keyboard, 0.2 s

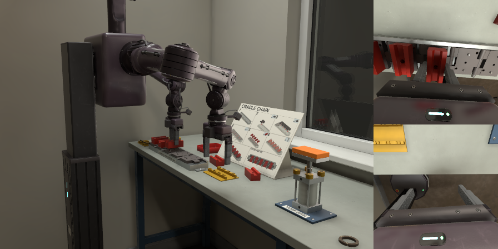R 106 333 1216, -1 100 0, 55 0 -83, 110. L -63 389 1714, -1 100 0, 47 0 -88, 40. Base. Camera 471, 0 17 98, 100 0 0

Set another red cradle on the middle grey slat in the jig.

L> d1 f2 x40
